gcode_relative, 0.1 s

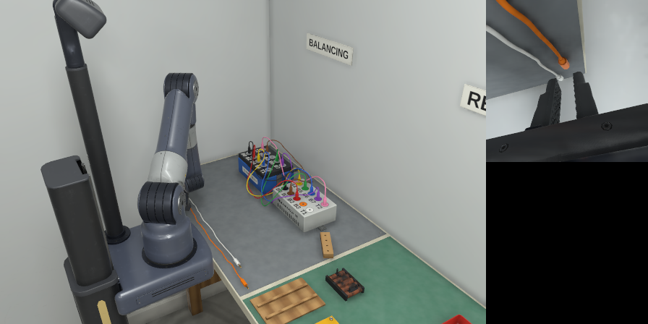R 244 408 43, 2 82 -58, -100 2 0, 18. Base. Camera -210 -995 966, 41 77 -49, 87 -49 -4

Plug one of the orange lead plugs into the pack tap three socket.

G91 G1 X0.6 Y4.6 Z-6.3
